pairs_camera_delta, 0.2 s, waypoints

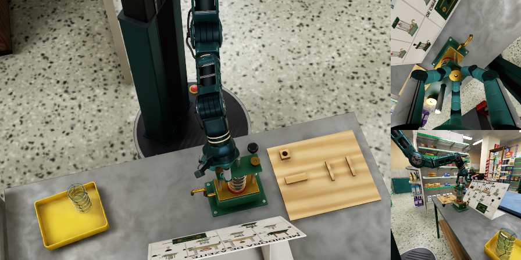R 72 110 1584, 3 48 88, -35 -82 46, 23, tips 0 -20 151, 17 10 152, -17 10 152. Base. Camera 1668, -4 -48 -88

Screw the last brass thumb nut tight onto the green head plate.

position x=-1 y=+1 z=-1 rotation rx=-1.6 ry=-24.1 rz=-44.6 grip=-1 thumb thumb_x=+0 thumb_y=+0 thumb_z=+0 index index_x=+0 index_y=+0 index_z=-1 middle middle_x=+0 middle_y=+0 middle_z=+0 | base forward=+0 left=+0 turn_left=+0.0
